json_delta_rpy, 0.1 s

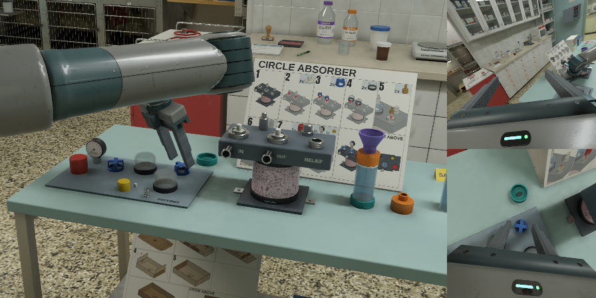R 718 -232 47, 34 -15 -93, -40 -92 1, 58. L 601 183 443, 83 -52 -20, -55 -82 -17, 128. Base. Camera -390 -825 575, 85 37 -37, 41 -91 3

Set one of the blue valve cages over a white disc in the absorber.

{"right": {"position": {"x": -0.1, "y": 0.2, "z": -4.8}}}
